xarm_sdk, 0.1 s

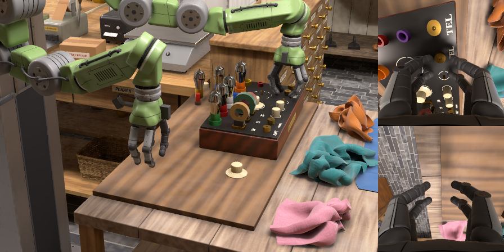R 472 -269 151, 0 0 -100, 0 100 0, 40, tips 18 -28 146, 18 28 146, -18 28 146, -18 -28 146. L 655 351 107, -1 -7 -100, 99 -17 0, 33, tips 19 25 146, 18 -24 146, -18 -23 146, -18 23 146. Base. Camera 1027 -1399 821, -34 84 -43, 93 37 0
right.set_servo_cartesian([472.4, -269.4, 150.8, -180.0, -0.1, 180.0])
right.set_gripper_position(268)
right.move_thumb(18.4, -27.9, 146.2)
right.move_index(18.4, 27.9, 146.5)
right.move_middle(-18.4, 28.2, 146.3)
right.move_ring(-18.4, -28.2, 146.4)
left.set_servo_cartesian([655.3, 350.5, 107.4, 179.8, 3.9, 80.2])
left.set_gripper_position(224)
left.move_thumb(18.7, 25.1, 146.2)
left.move_index(18.4, -24.2, 146.2)
left.move_middle(-18.4, -22.8, 146.5)
left.move_ring(-18.4, 22.7, 146.3)
base.move(0.0, 0.0, 0.0)

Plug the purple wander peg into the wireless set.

right.set_servo_cartesian([472.1, -269.5, 150.9, -180.0, -0.1, 180.0])
right.set_gripper_position(270)
right.move_thumb(18.4, -28.1, 146.3)
right.move_index(18.4, 28.2, 146.5)
right.move_middle(-18.4, 28.5, 146.5)
right.move_ring(-18.4, -28.5, 146.5)
left.set_servo_cartesian([654.5, 359.1, 124.9, 179.9, 3.1, 81.9])
left.set_gripper_position(206)
left.move_thumb(18.7, 23.4, 146.1)
left.move_index(18.4, -23.6, 146.1)
left.move_ring(-18.4, 22.5, 146.3)
